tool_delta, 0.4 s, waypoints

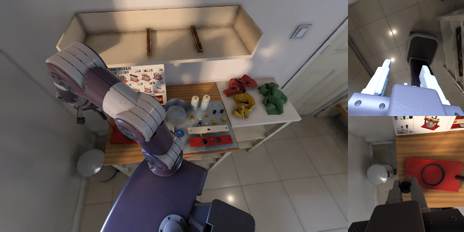R -394 604 419, -7 94 33, 98 0 22, 21. L -392 601 -171, 0 100 0, 40 0 92, 60. Base. Head -67 58. Camera 894, 0 85 53, 100 0 0

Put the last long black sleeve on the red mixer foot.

R459500610500500500479 L500500500500500500500 B500500500 E501500
